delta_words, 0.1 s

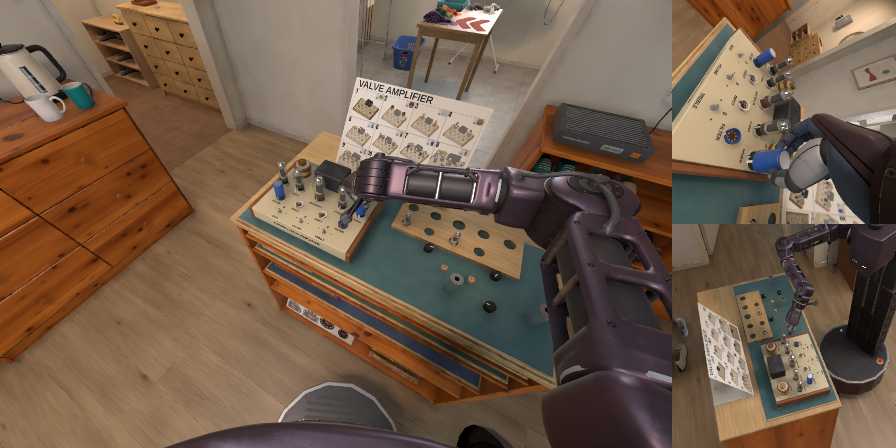R 61 454 426, 32 93 19, -54 1 84, 21, tips 13 23 104, 20 57 105, 5 56 105, -9 36 47, -18 35 43. Base. Head 5 52. Camera 615, 0 79 62, 100 0 0

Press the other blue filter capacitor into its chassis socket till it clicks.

R left 40 down 16 away 7 cw 6 close 15t501514496i499492498m500494498r500500500l500500500 B500500500
